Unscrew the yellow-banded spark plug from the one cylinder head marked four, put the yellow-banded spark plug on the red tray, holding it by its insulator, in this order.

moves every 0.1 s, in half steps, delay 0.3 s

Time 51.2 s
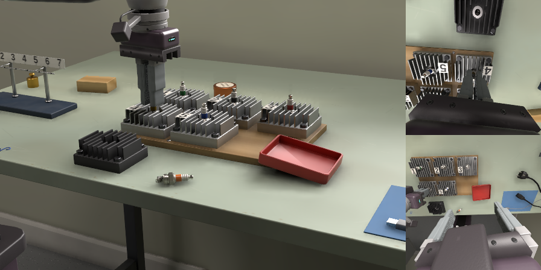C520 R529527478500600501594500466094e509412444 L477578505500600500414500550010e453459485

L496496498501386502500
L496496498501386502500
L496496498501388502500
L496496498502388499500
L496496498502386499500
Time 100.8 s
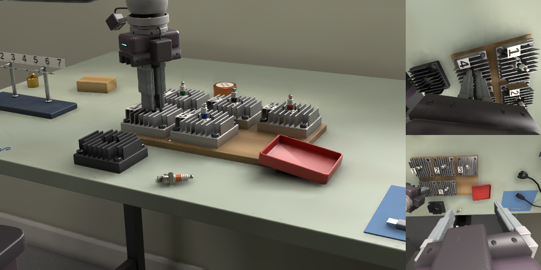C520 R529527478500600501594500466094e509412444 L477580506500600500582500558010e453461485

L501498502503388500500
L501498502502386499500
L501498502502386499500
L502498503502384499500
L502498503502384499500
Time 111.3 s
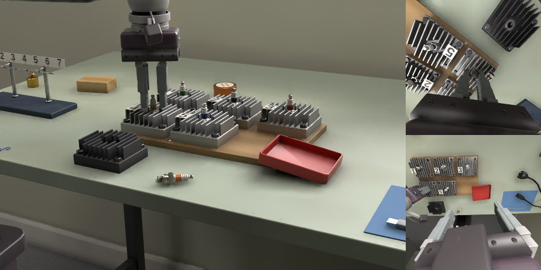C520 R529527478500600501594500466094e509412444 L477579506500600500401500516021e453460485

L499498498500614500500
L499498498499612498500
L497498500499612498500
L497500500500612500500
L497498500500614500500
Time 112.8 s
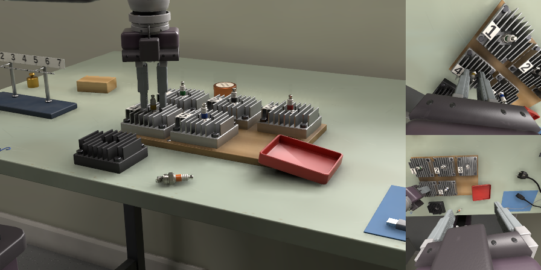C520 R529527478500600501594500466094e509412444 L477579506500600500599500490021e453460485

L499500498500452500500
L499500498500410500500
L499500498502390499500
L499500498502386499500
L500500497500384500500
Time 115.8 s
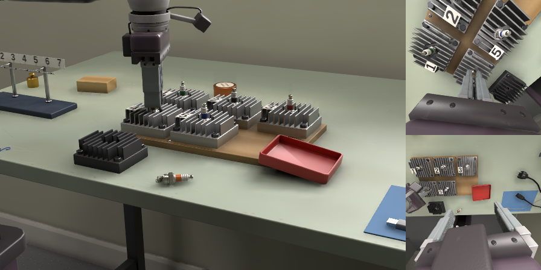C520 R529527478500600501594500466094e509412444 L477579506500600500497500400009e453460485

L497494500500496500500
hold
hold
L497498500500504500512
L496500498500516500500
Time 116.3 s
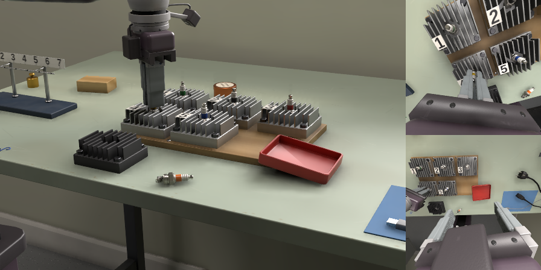C520 R529527478500600501594500466094e509412444 L477579506500600500546500411009e453460485

L496500498500552500500
L496500498500590500500
L496500498500610500500
L496500498500614500500
L498500497499614498500
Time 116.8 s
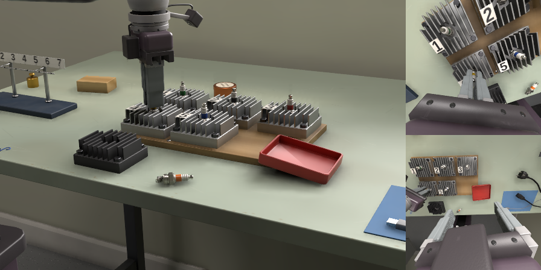C520 R529527478500600501594500466094e509412444 L477579506500600500531500405009e453460485

L499498498499612498500
L497498500500612500500
L497498500500612500500
L498498497500614500500
L499498498500614500500
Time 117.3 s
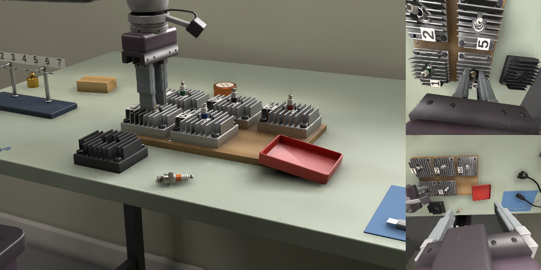C520 R529527478500600501594500466094e509412444 L477579506500600500435500424021e453460485

L499498498500614500500
L497498500499612498500
L497498500497612500500
L497498500500612500500
L499500498500614500500
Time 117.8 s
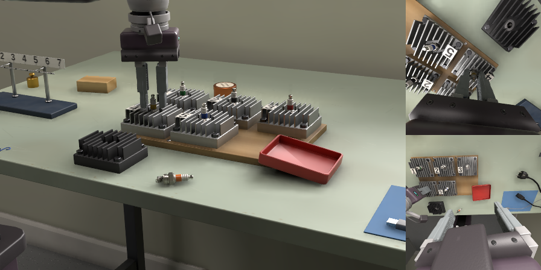C520 R529527478500600501594500466094e509412444 L477579506500600500401500516021e453460485

L498500497500614500500
L499498498500612500500
L497498500500612500500
L497498500500614500500
L497498500499614498500
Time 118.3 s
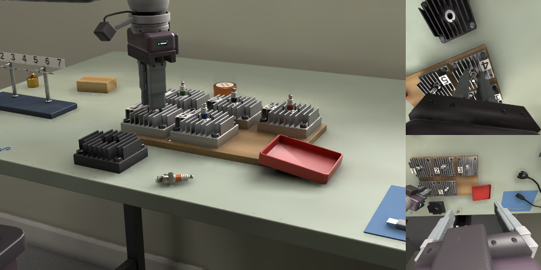C520 R529527478500600501594500466094e509412444 L477580506500600499463500593021e453460485

L499498498499612498500
L499498498502612499500
L499498498502612499500
L497498500500612500500
L497498500500614500500
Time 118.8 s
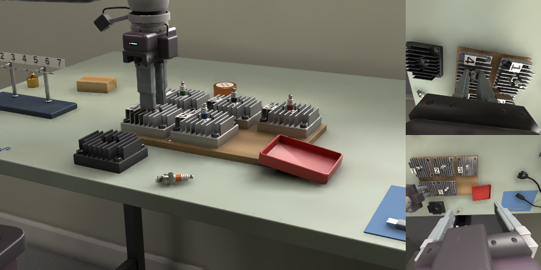C520 R529527478500600501594500466094e509412444 L477579506500600499560501580021e453460485

L497498500500614500500
L498498497499612498500
L498498497499604498479
L497498500500562500500
L497498500500512500500
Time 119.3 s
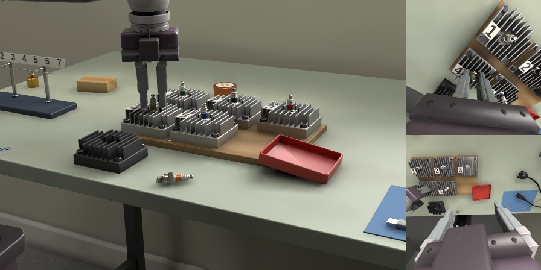C520 R529527478500600501594500466094e509412444 L477579506500600500599500489021e453460485

L499498498500454500500
L499498498500410500500
L499498498500388500500
L499498498500386500500
L499498498501388502500
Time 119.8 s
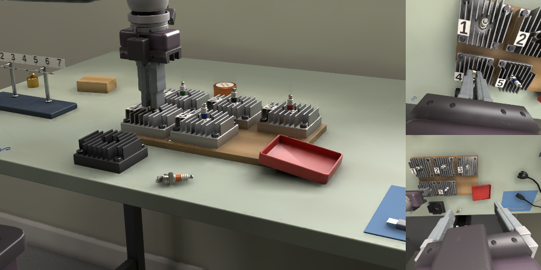C520 R529527478500600501594500466094e509412444 L477579506500600500590500456009e453460485

L499498498501388502500
L499498498500386500500
L499498498500386500500
L499498498500386500500
L499498498500388500500
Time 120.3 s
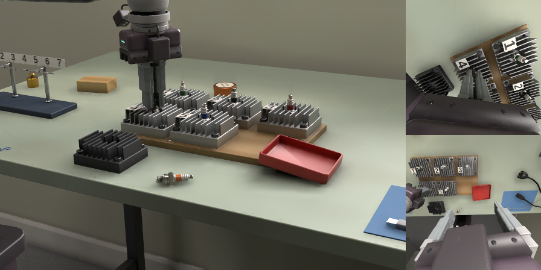C520 R529527478500600501594500466094e509412444 L477579506500600500584500554009e453460485

L499498498500388500500
L499498498500386500500
L499498498500386500500
L499498498500388500500
L499498498500388500500
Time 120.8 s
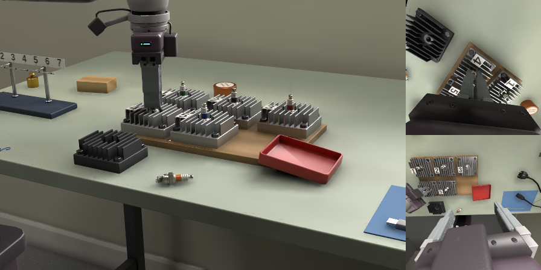C520 R529527478500600501594500466094e509412444 L477579506500600500498500600009e453460485

L499498498500386500500
L499498498500386500500
L499498498500388500500
L499498498500388500500
L499498498500386500500
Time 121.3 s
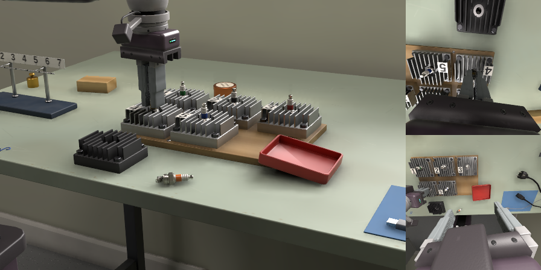C520 R529527478500600501594500466094e509412444 L477579506500600500413500549009e453460485

L499498498500386500500
L499498498500388500500
L499496498500388500500
L499496498500386500500
L499496498500386500500
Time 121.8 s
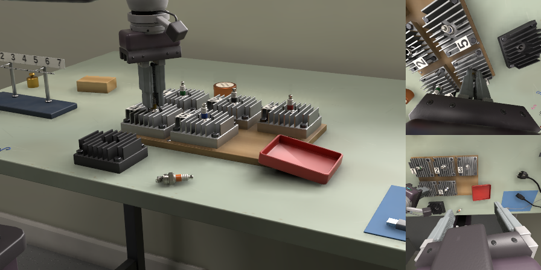C520 R529527478500600501594500466094e509412444 L477579506500600500413500451009e453460485

L499496498500388500500
L499494498501388502500
L499494498501394502500
L499494498500432500500
hold
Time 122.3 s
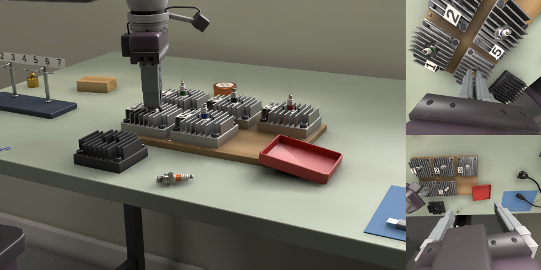C520 R529527478500600501594500466094e509412444 L477579506500600500497500400009e453460485

hold
hold
L500496500500504500512
L500498500500514500500
L498500497500552500500
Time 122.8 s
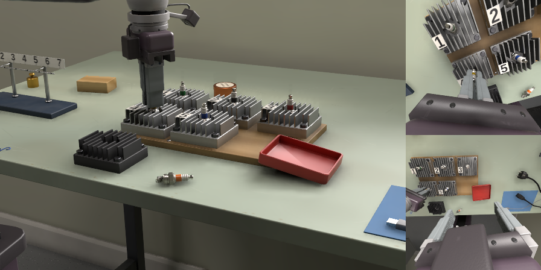C520 R529527478500600501594500466094e509412444 L477579506500600500546500411009e453460485

L496502498499590498500
L496500498499610498500
L497498500500612500500
L499498498500614500500
L499498498499614498500
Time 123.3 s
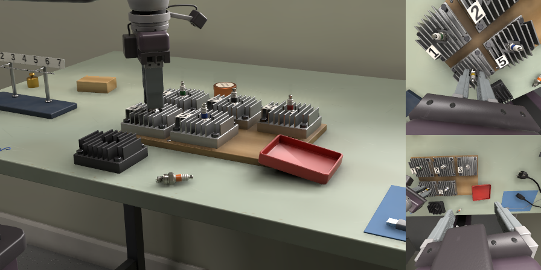C520 R529527478500600501594500466094e509412444 L477579506500600500512500401021e453460485

L496498498499612498500
L496498498500612500500
L499500498500614500500
L499498498500614500500
L497498500500612500500
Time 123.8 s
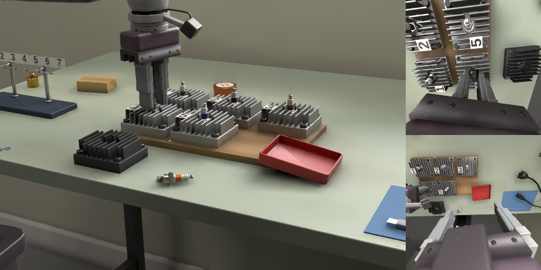C520 R529527478500600501594500466094e509412444 L477579506500600500421500438021e453460485

L497498500500612500500
L499498498499612498500
L499498498499612498500
L496498498500614500500
L496498498500614500500
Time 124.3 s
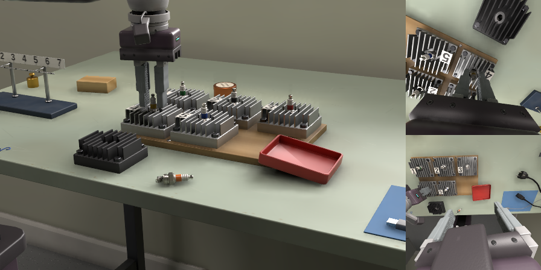C520 R529527478500600501594500466094e509412444 L477579506500600500407500536021e453460485

L499498498500614500500
L500500500500612500500
L497500500500612500500
L497498500500612500500
L497498500500612500500
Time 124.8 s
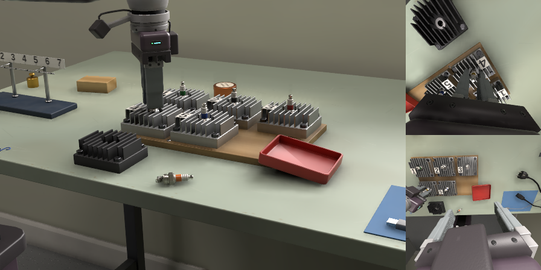C520 R529527478500600501594500466094e509412444 L477579506500600500483500598021e453460485

L499498498500614500500
L498498497499614498500
L499498498499612498500
L497498500502612499500
L497498500502614499500
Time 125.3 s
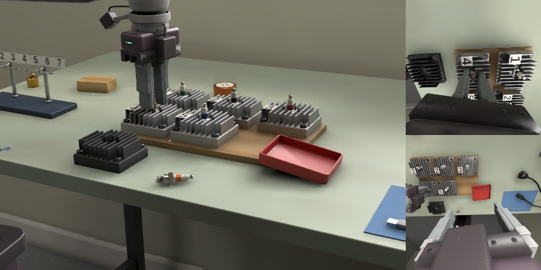C520 R529527478500600501594500466094e509412444 L477579506499600500575501566021e453460485

L497498500499614498500
L499498498499604498479
L499498498500562500500
L499498498500510500500
L499498498500452500500
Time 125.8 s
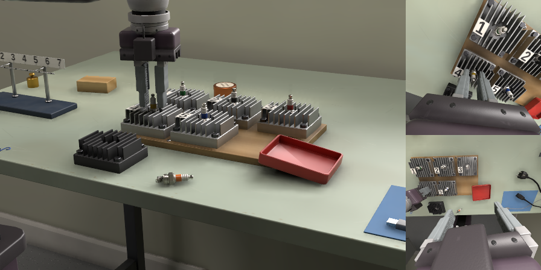C520 R529527478500600501594500466094e509412444 L477579506500600500595500469021e453460485

L499498498500410500500
L499498498500390500500
L499498498500386500500
L499498498501388502500
L499498498501388502500
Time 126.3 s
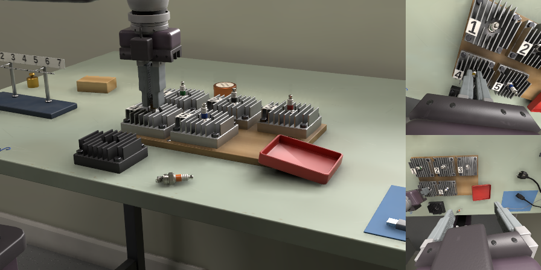C520 R529527478500600501594500466094e509412444 L477579506500600500597500475009e453460485

L499498498500386500500
L499498498500386500500
L499498498500388500500
L499498498500388500500
L499498498500386500500
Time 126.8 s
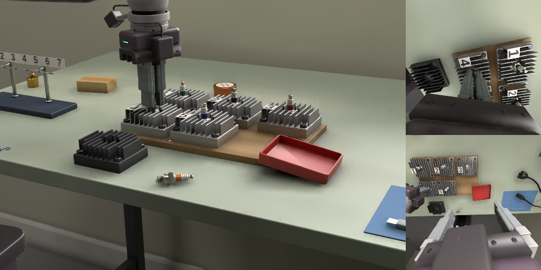C520 R529527478500600501594500466094e509412444 L477579506500600500571500570009e453460485

L500498500500386500500
L500498500500388500500
L500498500500388500500
L500498500500386500500
L500498500500386500500
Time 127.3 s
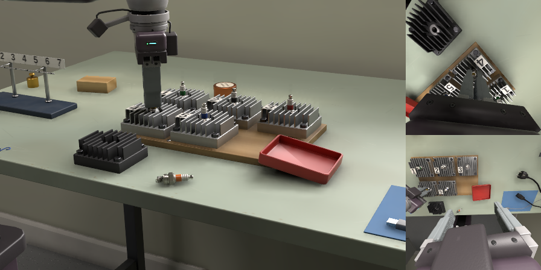C520 R529527478500600501594500466094e509412444 L477579506500600500477500597009e453460485

L500498500500388500500
L500498500500388500500
L500498500500386500500
L500498500501386502500
L498498501501388502500
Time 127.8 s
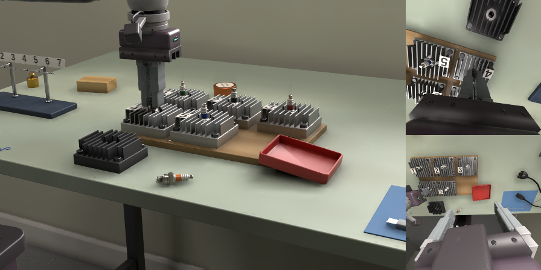C520 R529527478500600501594500466094e509412444 L477579505500600499405500531009e453460485

L498498501502388499500
L498496501502386499500
L497496500501386502500
L497496500501388502500
L497494500501388502500
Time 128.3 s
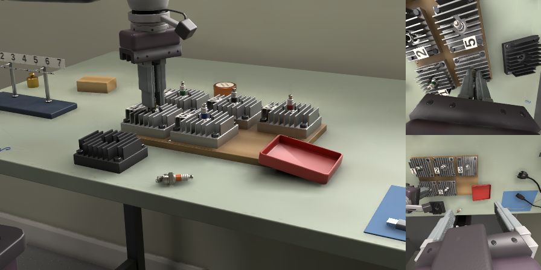C520 R529527478500600501594500466094e509412444 L477579506500600499425500434009e453460485

L497494500502386499500
L497494500503394500500
L497494500501432502500
hold
hold
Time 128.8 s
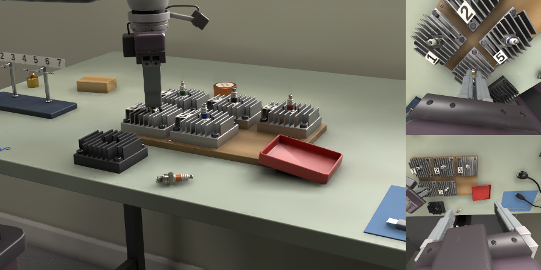C520 R529527479500600501594500466094e509412444 L477579506500600500518500402009e453459485

L499494498500500500500
hold
hold
L499496498500504500512
L499498498500516500500
L497498500500552500500
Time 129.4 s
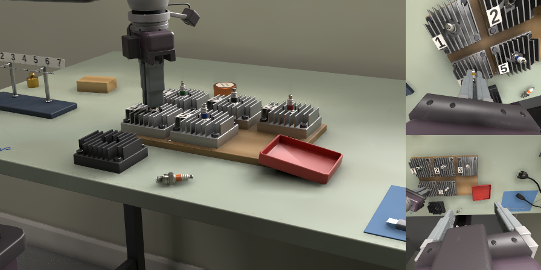C520 R529527479500600501594500466094e509412444 L477579506500600500546500411009e453459485

L497498500500590500500
L497498500499610498500
L497498500499614498500
L498500497500612500500
L498500497500612500500
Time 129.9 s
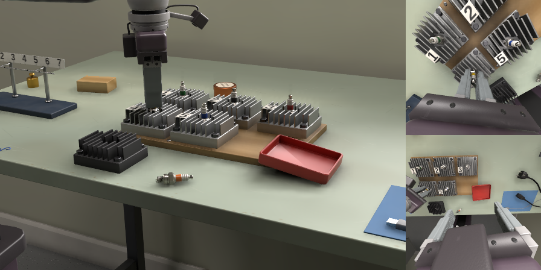C520 R529527478500600501594500466094e509412444 L477579506500600500502500400022e453460485

L498498497500614500500
L497498500500614500500
L497498500500612500500
L497498500500612500500
L499498498500612500500
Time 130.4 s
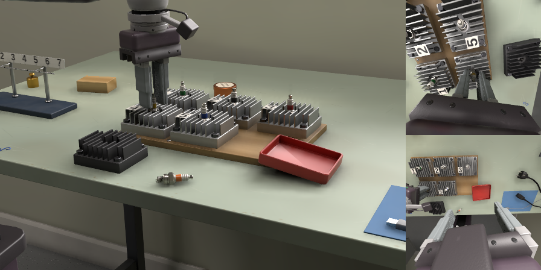C520 R529527478500600501594500466094e509412444 L477579506500600500415500447021e453460485

L498498497498614501500
L498498497498614501500
L497498500499612498500
L497500500499612498500
L497498500500614500500
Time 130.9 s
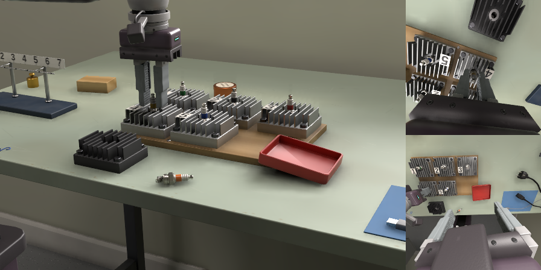C520 R529527478500600501594500466094e509412444 L477579506500600500411500545021e453460485

L499498498500614500500
L499498498500612500500
L499498498500612500500
L499498498500614500500
L497498500499614498500
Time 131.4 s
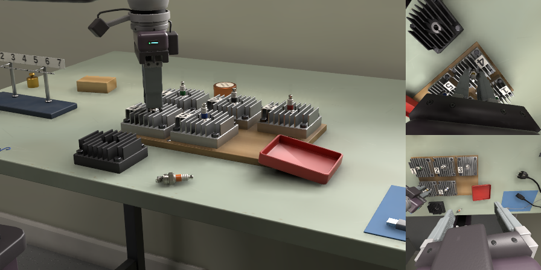C520 R529527478500600501594500466094e509412444 L477579506500600500493500600021e453460485

L497498500499612498500
L497498500502612499500
L499498498502612499500
L499498498500614500500
L497498500500614500500
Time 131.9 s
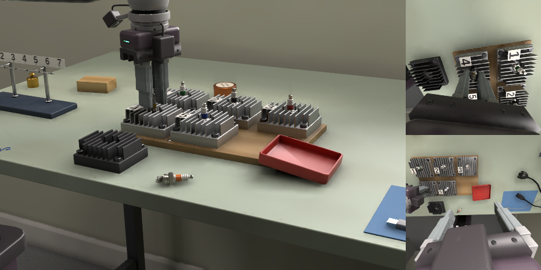C520 R529527478500600501594500466094e509412444 L477579506500600500582501558021e453460485

L497500500499612498500
L497500500499604498479
L499498498500564500500
L499498498500510500500
L499498498500452500500
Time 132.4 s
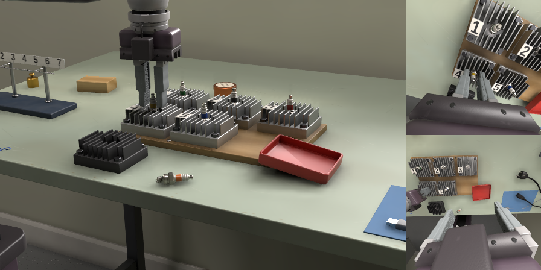C520 R529527478500600501594500466094e509412444 L477579506500600500592500461021e453460485

L498498497502410499500
L499498498502390499500
L499498498500386500500
L499498498500386500500
L499498498500388500500
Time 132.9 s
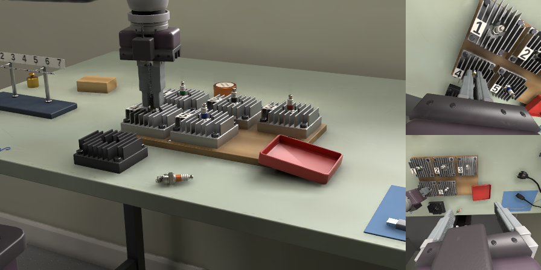C520 R529527478500600501594500466094e509412444 L477579506500600501599500484009e453460485

L499498498500386500500
L499496498500386500500
L500498497500388500500
L500498497500388500500
L500498497500386500500
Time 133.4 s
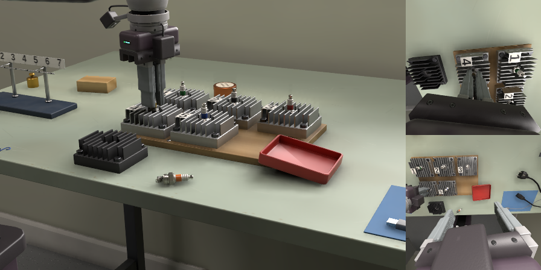C520 R529527478500600501594500466094e509412444 L477579506500600500564500577009e453460485

L500498500500386500500
L500498500500388500500
L500496500500388500500
L500498500500388500500
L500498500500386500500
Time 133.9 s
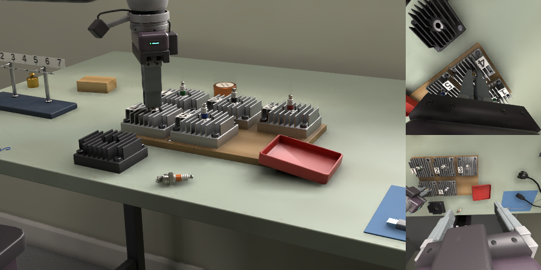C520 R529527478500600501594500466094e509412444 L477579506500600500467500594009e453460485

L500498500500386500500
L500498500502386499500
L500498500502388499500
L498496501500388500500
L498496501500386500500
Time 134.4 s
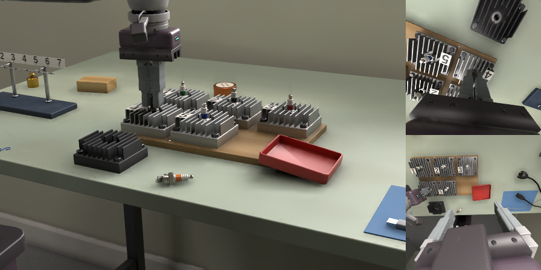C520 R529527478500600501594500466094e509412444 L477579505500600499402500520009e453460485

L498496501503386500500
L498496501503388500500
L498494501501388502500
L497494500500386500500
L497494500502386499500
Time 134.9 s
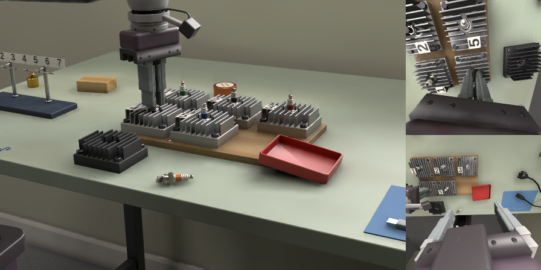C520 R529527478500600501594500466094e509412444 L477579506500600500432500427009e453460485

L497492500501388502500
L497492500501396502500
L497492500500432500500
hold
hold
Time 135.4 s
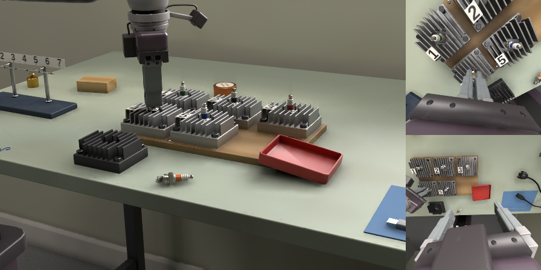C520 R529527479500600501594500466094e509412444 L477579506500600500527500404009e453459485

hold
L499494498500504500512
L499496498500516500500
L496500498500552500500
L496502498500590500500
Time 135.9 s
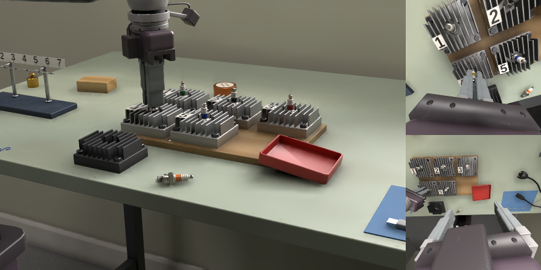C520 R529527478500600501594500466094e509412444 L477579506500600500546500411010e453459485

L496500498500610500500
L498498497500612500500
L499498498499612498500
L499498498499614498500
L497500500500614500500
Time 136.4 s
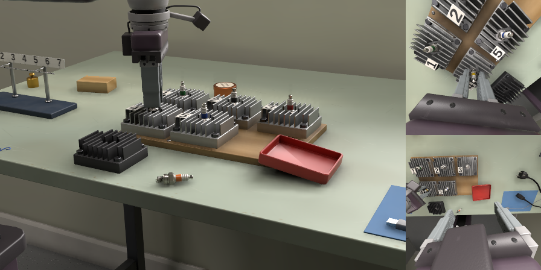C520 R529527478500600501594500466094e509412444 L477579506500600500481500402021e453459485

L497500500500614500500
L496498498499612498500
L498498497499612498500
L499498498500612500500
L499498498500614500500
